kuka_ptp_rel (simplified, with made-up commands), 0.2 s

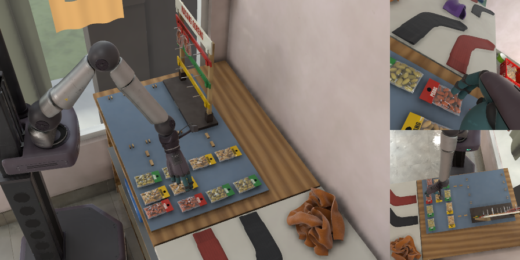R joints 8 44 -4 104 111 -32 -47, 538 -184 99, 11 2 -99, 16 -99 0, 68, tips 15 5 124, 24 88 126, 7 88 125, -10 40 66, -22 39 60. Torso joints 732. Base. Camera 360 -1272 1501, 14 69 -72, 98 -18 1

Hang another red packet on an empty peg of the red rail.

PTP_REL {A1 3.60, A2 2.76, A3 -0.27, A4 -3.09, A5 0.91, A6 1.19, A7 -7.26}
GRIP(68.4)
